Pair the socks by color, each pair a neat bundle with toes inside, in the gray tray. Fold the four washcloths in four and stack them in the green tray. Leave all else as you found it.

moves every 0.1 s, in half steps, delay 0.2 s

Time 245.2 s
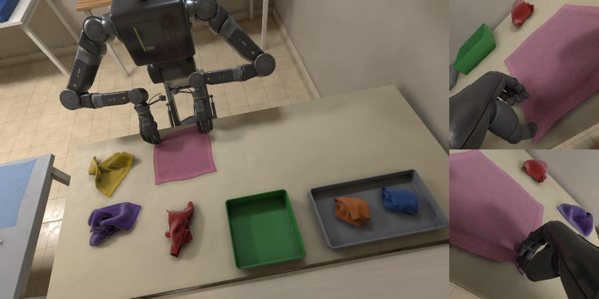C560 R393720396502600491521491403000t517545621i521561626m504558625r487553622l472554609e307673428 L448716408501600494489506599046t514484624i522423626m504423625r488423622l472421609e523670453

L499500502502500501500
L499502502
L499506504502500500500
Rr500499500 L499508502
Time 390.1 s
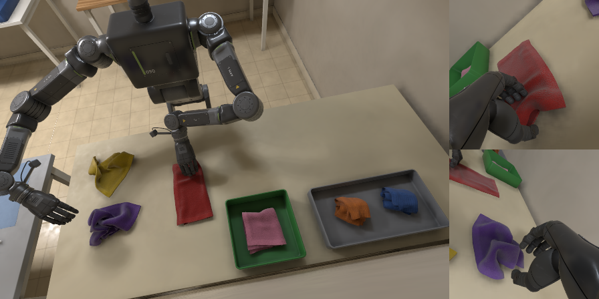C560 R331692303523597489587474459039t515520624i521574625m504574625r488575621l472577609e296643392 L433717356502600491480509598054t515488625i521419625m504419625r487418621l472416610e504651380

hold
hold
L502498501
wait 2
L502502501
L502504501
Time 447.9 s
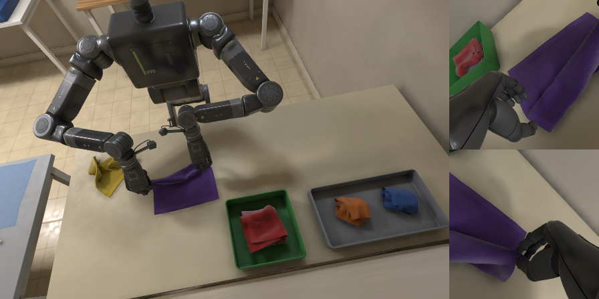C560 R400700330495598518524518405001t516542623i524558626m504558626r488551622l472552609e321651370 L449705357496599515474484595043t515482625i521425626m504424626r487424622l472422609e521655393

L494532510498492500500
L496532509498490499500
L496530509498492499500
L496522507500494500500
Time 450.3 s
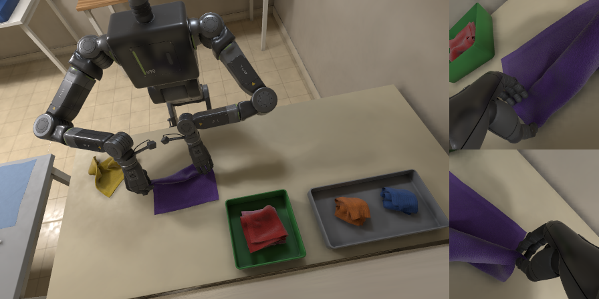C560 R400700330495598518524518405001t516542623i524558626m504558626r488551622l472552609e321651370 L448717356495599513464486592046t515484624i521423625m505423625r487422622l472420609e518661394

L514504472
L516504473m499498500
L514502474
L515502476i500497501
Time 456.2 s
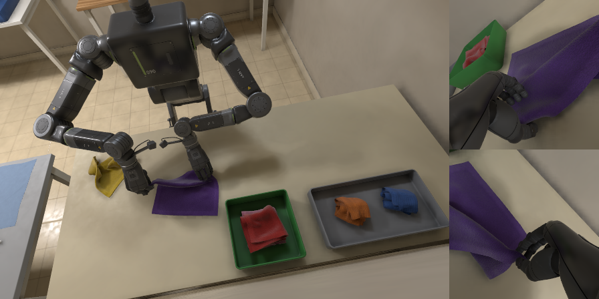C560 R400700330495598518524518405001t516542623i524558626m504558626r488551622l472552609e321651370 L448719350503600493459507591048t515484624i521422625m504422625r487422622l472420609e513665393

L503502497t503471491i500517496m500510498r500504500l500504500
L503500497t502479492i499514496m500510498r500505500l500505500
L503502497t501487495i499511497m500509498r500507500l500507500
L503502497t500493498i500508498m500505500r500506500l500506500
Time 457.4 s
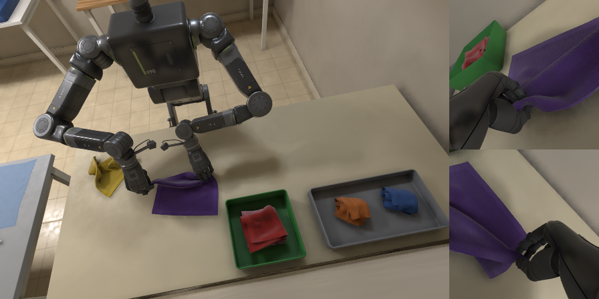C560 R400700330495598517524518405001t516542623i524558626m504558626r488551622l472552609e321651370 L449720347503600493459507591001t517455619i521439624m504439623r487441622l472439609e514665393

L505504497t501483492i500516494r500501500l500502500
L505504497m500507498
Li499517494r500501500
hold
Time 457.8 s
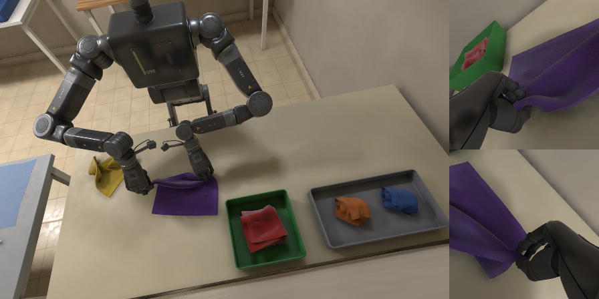C560 R400700330495598517524518405001t516542623i524558626m504558626r488551622l472552609e321651370 L449720346503600493459507591000t517455620i521439625m504440624r487442622l472440609e514665393

Lt501482491r500501500l500501500
L502506501i500517494m501507498
Lr500501500
hold
Lt501481491i499518494m500507497r500501500l500501500
hold
Lr500501500
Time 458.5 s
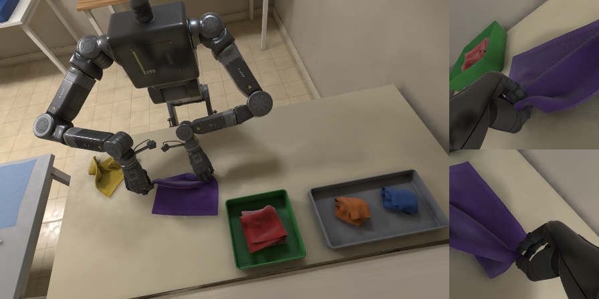C560 R400700330495598517524518405001t516542623i524558626m504558626r488551622l472552609e321651370 L450720345503600493459508591000t517455620i520440625m504441624r488445622l472443609e514664393

L502504501t502479490i500518493m501508497r500501500l500501500
L505496503r500501500
L505486503502502500500
L505474503502506500500i499519493r500501500l500501500
L503464505500508500500m500509496
L506458507500508500500t501479489r500501500
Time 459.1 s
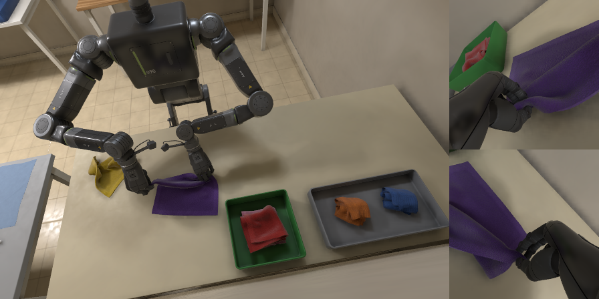C560 R400700330495598518524518405001t516542623i524558626m504558626r488551622l472552609e321651370 L450719346503600494460507591000t518455621i521439626m504441625r488446622l472444609e514664393

L506454507500508500500i500520492
L505456505502508500500t502478489l500501500e513472493
L503460505502508500500
L503466503
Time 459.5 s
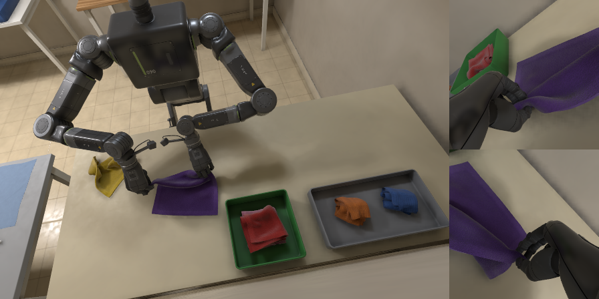C560 R400700330495598518524518405001t516542623i524558626m504558626r488551622l472552609e321651370 L451711346502600494465507593000t517455621i520439626m503442625r488447622l472444609e518660393

L503474503500504500500i499521492r500501500
L503484503
Lm501508497
Lm501508497l500501500
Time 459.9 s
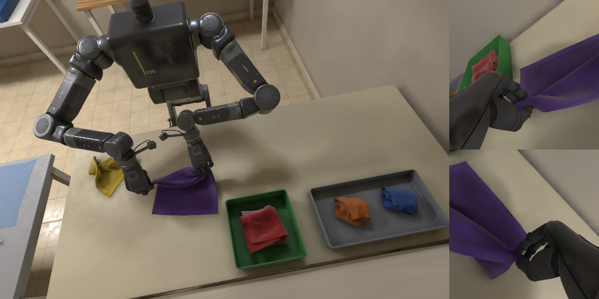C560 R400700330495598518524518405001t516542623i524558626m504558626r488551622l472552609e321651370 L452705347502600494469506595000t519455621i522439626m504442625r488447622l472445609e520656392

Lt500477489
hold
Lt499477488r500501500
Li496522491m500508496
R500496506 L499496504500502500500t499477488l500501500
R498492515496500499500 L500490508498504499500
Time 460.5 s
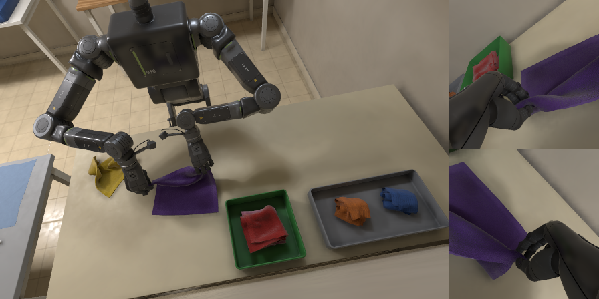C560 R400700330495598518524518405001t516542623i524558626m504558626r488551622l472552609e321651370 L452704347502600494469506595000t520454622i524439627m504444625r488448622l472446609e520656392

R496488526491498496500 L503482514498506499500
R496486534486498495500 L505476519496506499500
R495484538486498495500 L503474522496508501500
R494484541484498496500 L504476524496508501500
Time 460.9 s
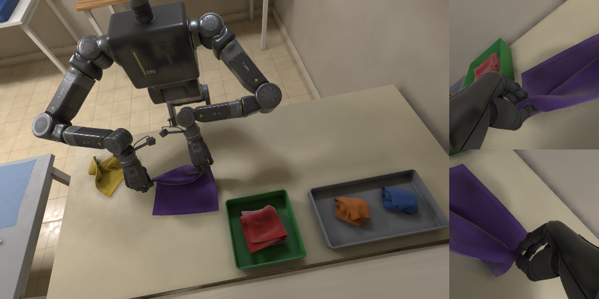C560 R400699333496599514525514404001t516542623i524558626m504558626r488551622l472552609e319651371 L452702349503600493472507596000t519454622i522439627m503444625r488449622l472447609e521655393

R494486541484498496500 L503478522498508499500
R494490541487498497500i495480491 L503482522498508499500
R495490536489498497500 L501484520498506499500
R495492536489500497500 L501488522496504501500
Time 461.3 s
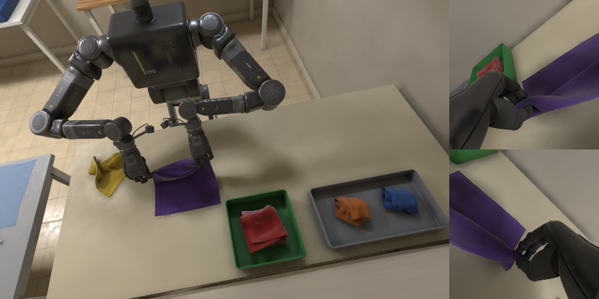C560 R399696340499600503526503404001t516542623i524559626m504558626r488551622l472552609e315652375 L452698353503600490477510597000t519454622i522439627m503444625r488449622l472447609e524654394

R495492536489500497500i500479491 L501490520496504501500e507492504
R495494538489500497500 L501492522498504499500
R495494538489500499500 L499492521498504499500
R496496534491500498500 L499494521498504500500
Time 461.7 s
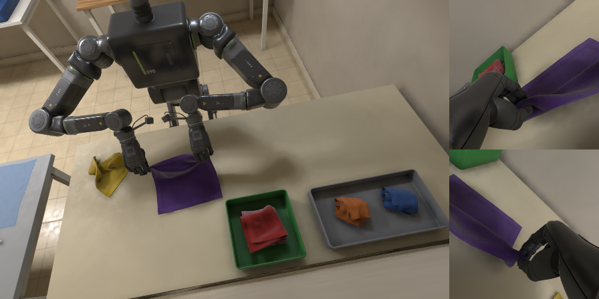C560 R398695347502600495527494404001t513542623i517559626m504558626r488551622l472552609e311653379 L453696357502599488481512597000t519454622i522439627m503444625r488449622l472447609e525653396

R497496528491500498500e494502508 L500494516498504500500
R498496523493500498500 L501494512
R498496517 L500496508500502498500
hold
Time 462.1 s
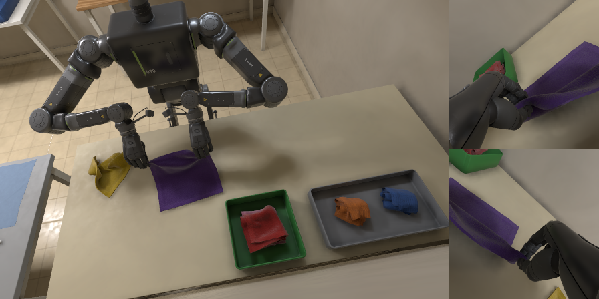C560 R397694353503599488527488404001t513543622i516560626m504558626r488551622l472552609e309655381 L452694360502599486483514598000t519454622i522439627m503444625r488449622l472447609e526653396

hold
hold
L500500502
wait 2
R502500493502500501500 L501498496502498501500
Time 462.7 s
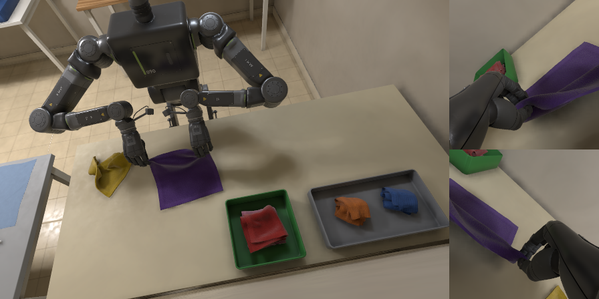C560 R397694355504599487527487405001t513543622i516560626m504558626r488551622l472552609e309655382 L452694361503599486484514598000t519454622i522439627m503444625r488449622l472447609e526653396

R506502484507500502500 L504500491507496502500
R508502475509500504500 L504502484511496503500
R511502470511500503500 L506504484513494503500
R510502467514500505500 L508504482515494502500
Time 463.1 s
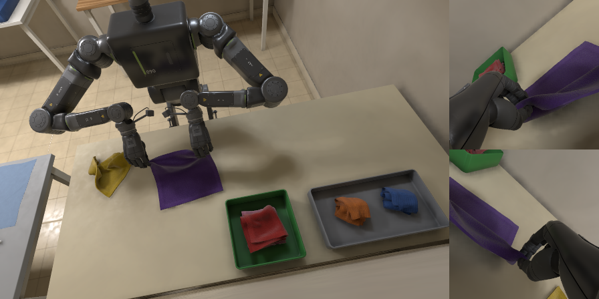C560 R397695353503600491527490404001t513542622i516560626m504558626r488551622l472552609e309655381 L453695360502599489482511598000t519454622i522439627m503444625r488449622l472447609e526653396

R512504464516500504500 L507504480516494504500
R511506462517502504500 L507504478518492506500
R511510460517502504500 L507508480518492506500
R512514458520500505500 L507514478520492505500
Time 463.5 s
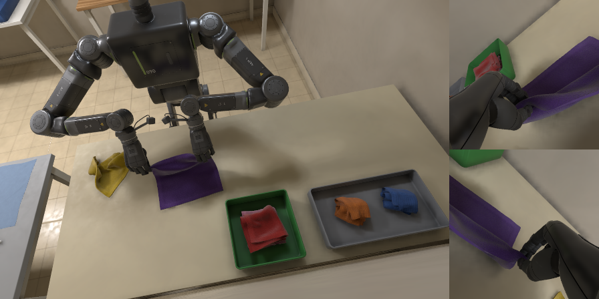C560 R399696346500600500527500404001t513542623i516559626m504558626r488551622l472552609e313653377 L454696356500600500478500598000t519454622i522439627m503444625r488449622l472447609e526652396

R514518455520500505500 L506520476520492505500
R516522455522500507500e536494472 L508524475522490507500e494498493
R514526455522500507500e538494472 L508526475522490507500
R512528458520500507500 L509526477522492507500
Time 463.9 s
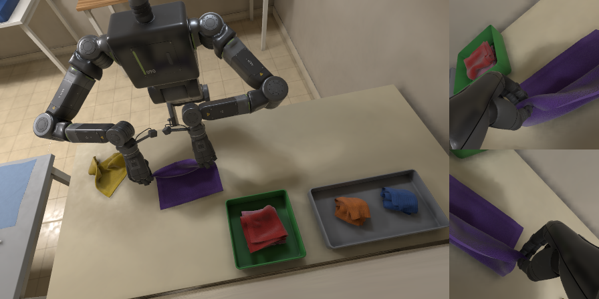C560 R402699338496599515526515405001t513542623i516559626m504557625r488551622l472552609e319653373 L455699352495599514473485595000t518454622i522439626m503444624r488449622l472447609e526651395

R511528462520500505500 L507528480520492507500
R512526464518500506500 L505526480518492506500
R510526465517500504500 L506528482516492506500
R510526467518500506500 L506528482518492508500
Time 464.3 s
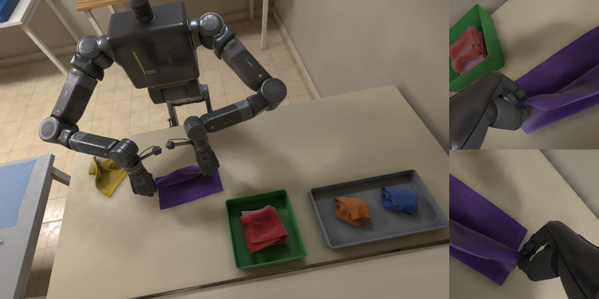C560 R404705330491595530526531408001t513542623i516559626m504557625r488551622l472552609e327653367 L457705347489595529468469590000t518455622i522439626m503444624r488449622l472447609e524652394

R509526469518500506500 L506528484518492508500
R508524475516500504500 L505522486516492506500
R505522480513500503500 L504520491514494505500
R504520484511500503500 L502518493512494505500
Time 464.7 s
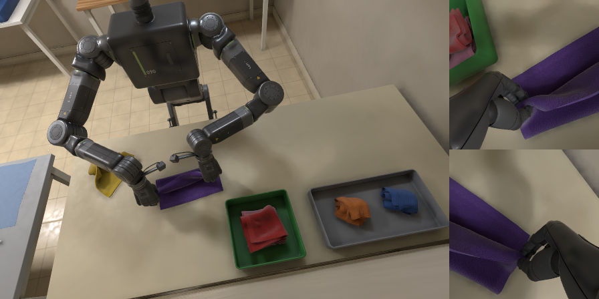C560 R406711323488590542524544413001t513541623i516559626m504557625r488551622l472552609e336653364 L458711344483590540465456583000t518455622i522439626m503445624r488449622l472447609e522654393

R503516487509500504500 L502518493509496504500
R502514491507502502500 L503514495507496502500
R502510493506500500500 L501510496505498503500
L500504500
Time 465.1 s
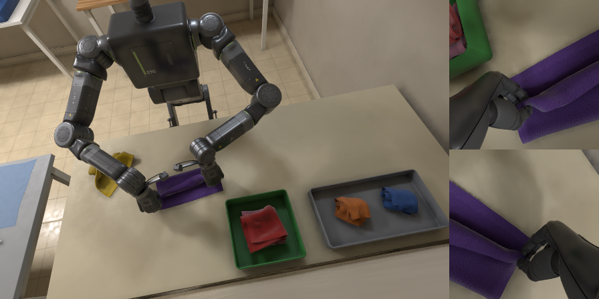C560 R407715320486586549523551417001t513541623i516559626m504557625r488551622l472552609e342654362 L458715342478586546464449578000t518455622i522439626m503445624r488449622l472447609e520656392

L500500500
L500498502
hold
hold
hold
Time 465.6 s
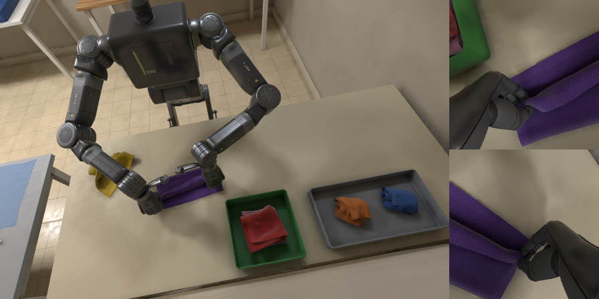C560 R407716319486585551523553418001t513541623i516559626m504557625r488551622l472552609e344655362 L458716342477585547464447577000t518455622i521439626m503445624r488449622l472447609e519657392

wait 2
R500498500t505525488i503481493m500493497r500501500l500502500 Lt500480490i498519493m501506498r500499500l500498500
Rt503509496i504492497m500501499r499509501l498509501 Lt498496497i499508496m501498499r500491501l500493500
Rt502490500i504506499m500510500r500515500l499515500 L500496500t497515502i500496499m501489501r500487500l500484500
R500496500498502500500t501483501i503511499m500512500r500518500l501512500 Lt497521503i501491499m501487501r500484500l500488500
Rt500481502i502512500m500511500r500511499l501508499 L500496498500500498500t498522503i500490500m500487501l501489500
R500496500t500489501m500505500r500505500l501507499 L500496500t499511501i500494500m500494500r500494500l500494500
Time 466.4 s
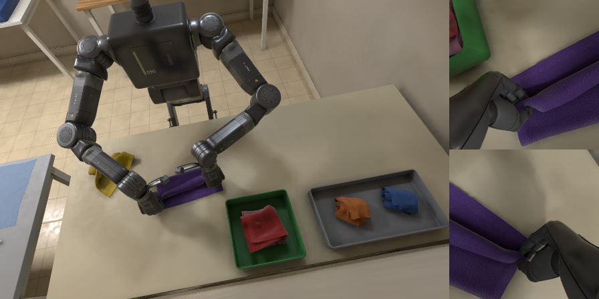C560 R407716319486585551523553418005t515539623i520560625m504560625r487559622l471561610e345655362 L458716342477585547464447577004t517458622i521438626m504441624r488441622l472439609e519657392

R500496498t500497500i500502500 L502496500t500503500i500499500m500498500l500496500
R501494498l500503500 L502496500m500501500
R501494498t500501500 L501494498
R501496498498500500500 L501494498498500499500
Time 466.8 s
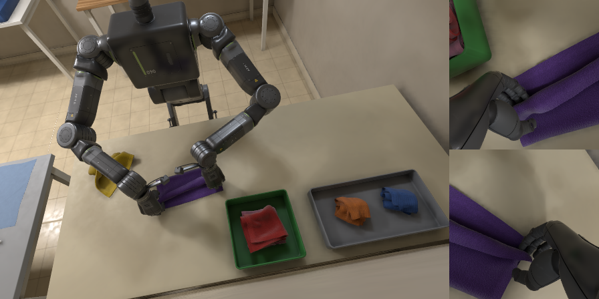C560 R407716319486585550523552418033t515523624i521571625m504570625r487570622l472572609e345654361 L458716341478585547463448577033t515477625i521430625m504429625r487430622l472428609e519656392

R500496498 L501496498
R501496498496500499500 L501496496496500499500
R502494493491500498500 L504496491493502498500
R503494489489500497500 L507494486490502494500
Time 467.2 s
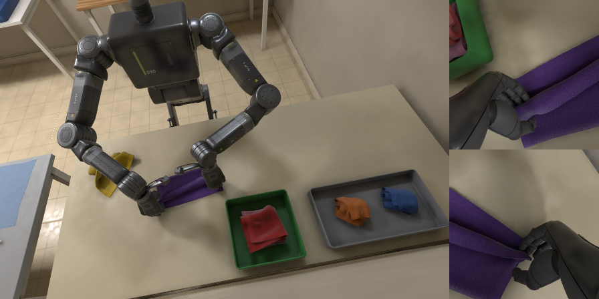C560 R408715318486586550522552417032t515523624i521571625m504570625r487570622l472573609e345654361 L459715340478586546463449577032t515477625i521430625m504430625r487430622l472428609e519656391

R502494485487500497500 L511494479488504493500
R504494483484500496500 L512494474486504493500
R506492482484500496500 L512496474484504494500e503488497
R506492482484500496500 L512494474484504494500
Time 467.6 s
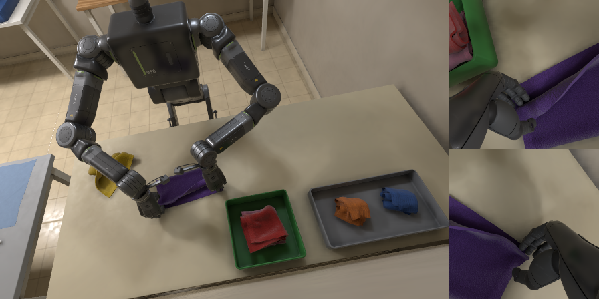C560 R408714315487589544523546414032t515524624i521571625m504570625r487570622l472572609e344654361 L460714337481589542463454581032t515477625i521430625m504430625r487430622l472428609e519655391

R505492480483500496500 L514492472484506494500
R505492478480500495500 L515492469482506492500
R505488480480500495500 L516490471482506492500
R504486483482500494500t500496500i500503500m500503500r500504500l500504500 L512486474482508494500t500502500i500497500m500497500r500497500l500497500
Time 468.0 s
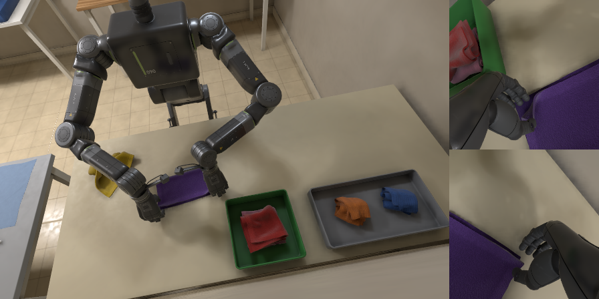C560 R410714311490594534524535410032t515524624i521571625m504570625r487570622l472572609e343654362 L463714331487594532464465586032t515477625i521430625m504430625r487430622l472428609e519653391

R502482491482500494500t500495500i500505500m500505500r500505500l500505500e482494502 L508482484482514494500t500505500i500495500m500495500r500494500l500494500
R498478499482500494500 L504478493483520496500r500495500l500495500
R492466502483500496500r500502500 L502468500483528496500
R488460503484500496500 L500458500483532496500m500499500
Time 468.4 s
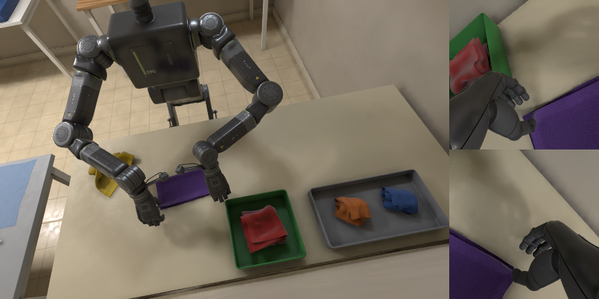C560 R411711306494598521526522406037t515521624i521573625m504573625r487574622l472576609e341654362 L466712325493597521468478592037t515479625i521427625m504427625r487427622l472425609e521652391

R486454501484500496500 L499452502483532498500
R486454503486500495500 L499450502485528499500
R488458501489500497500 L500456502489524499500
R490466502491500498500 L500464502491518498500
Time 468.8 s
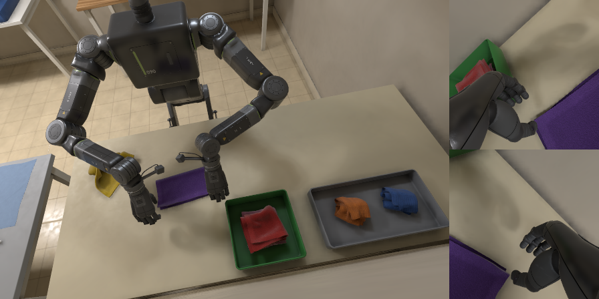C560 R409704306497599510526510404041t515519624i521575625m504575625r487575622l472577609e334652364 L467705324499599510487490599042t515482625i521425625m504425625r487424622l472422609e526649394

R494480501 L500480502
L499492502498504500500
hold
hold
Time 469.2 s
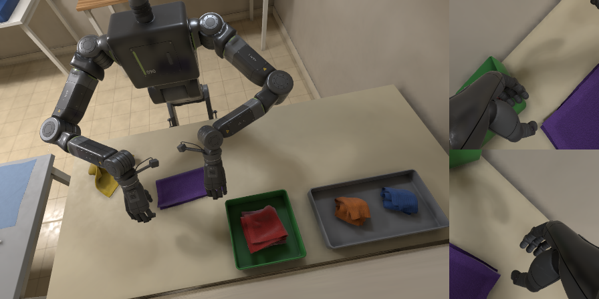C560 R407698306499600503526503404041t515519624i521575625m504575625r487575622l472577609e331650365 L467698324500600504500496600042t515482625i521425625m504425625r487424622l472422609e529646396

hold
hold
hold
R499498504
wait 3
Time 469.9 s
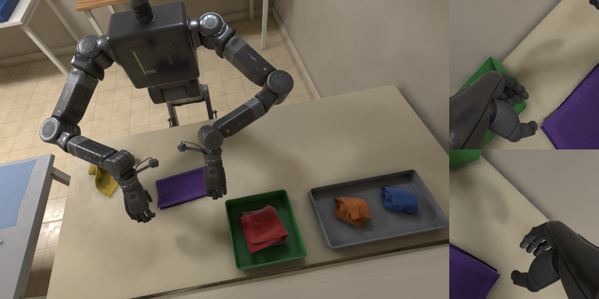C560 R407698306499600503526504404041t515519624i521575625m504575625r487575622l472577609e331650365 L467698324500600504501496600042t515482625i521425625m504425625r487424622l472422609e529646396

R493496504500494498500t500499500i500501500m500501500r500501500l500501500 L499498504500506500500t500502500i500497500m500497500r500498500l500497500
R485494508500486498500 L500498508498512500500e510490506
R478490510500478498500t500499500 L499498513498516500500t500502500r500498500l500498500
R476488512498474500500 L498498515498520500500
R472486513498470499500 L498498517500524500500
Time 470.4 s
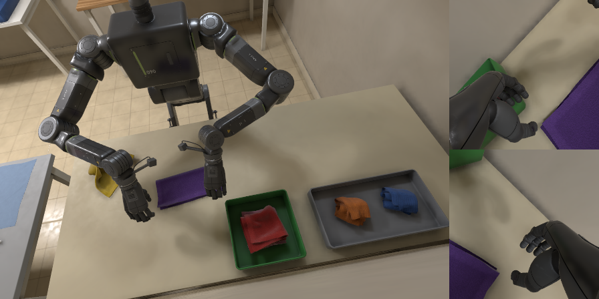C560 R406698306499600503530503405043t515518624i521576625m504576625r487576622l472578609e328650366 L467698325500600503505497600045t515483625i521423625m504423625r487423622l472420609e530646397

R470488514500468498500 L498500517500526500500
R467488515500466498500e457478519 L498498517498528500500
R467486515500464498500 L497500519498530500500
R463486515500462498500 L499500521498532500500
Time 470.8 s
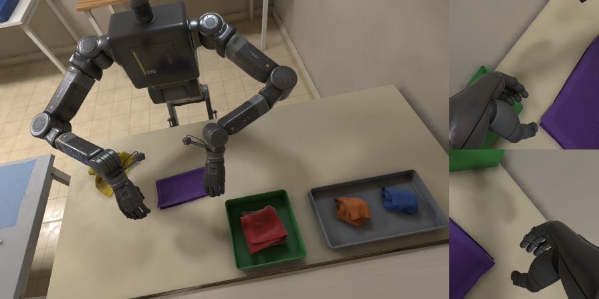C560 R401696309499600502549502413043t515518624i521576625m504576625r487576622l472578609e321648369 L466698328501600503520497598047t515484625i521422625m504422625r487422622l472419609e533644400

R463488517500460500500 L499500521499532502500
R461488518500460500500 L499500519499532502500
R461488518500460498500 L499500519498532500500
R463490515498462499500 L498500517498530500500
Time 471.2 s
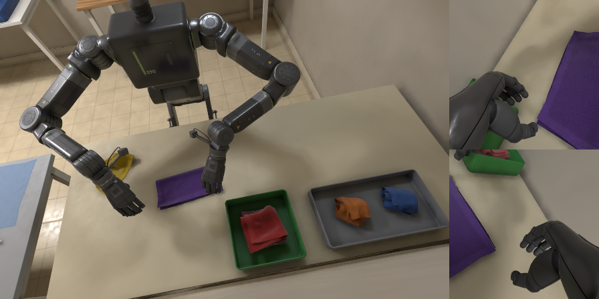C560 R393693311499600501570502428043t515518624i521576625m504576625r487576622l472578609e313644373 L466698331501600501541499591047t515484625i521422625m504422625r487422622l472419609e536643403

R463494515498464499500t500498500i500501500m500502500r500502500l500502500 L498500517498530500500t500501500i500499500m500499500r500499500l500499500
R465496517500466498500 L498502515500526502500
R465496517500466498500m500501500 L498502515500524502500
R467498516500468498500 L498502515499520502500
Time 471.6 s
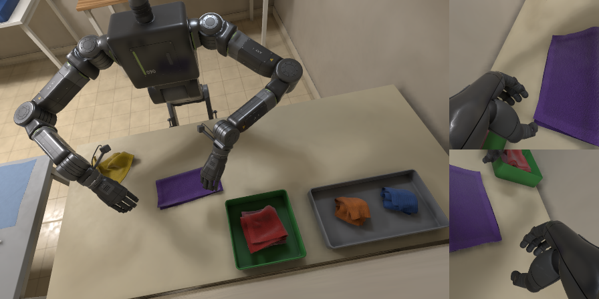C560 R386692314500600500586500449044t515517624i521577625m504577625r487577622l472579609e307642378 L465699334500600500560500580047t515484625i521422625m504422625r487422622l472419610e538642405

R465498517500468498500 L498504515498518500500
R463498515500470498500 L498506515499518502500
R463498515500470500500 L498508515499518502500e500498502
R461500518502470500500 L498508515499518502500e503496503
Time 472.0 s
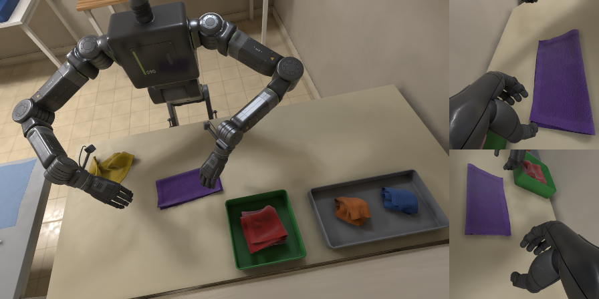C560 R379692317502600500595498470046t515516624i521577625m504578625r487578622l472580609e304642381 L465700337499600499571501571049t515485625i521422625m504421625r487421622l472419610e539642407

R463498517501470498500 L495508514498516500500
R461498518500472498500 L497510513500516500500
R463498517500472498500 L497512513500518502500
R465498517500470500500 L497512511500518502500
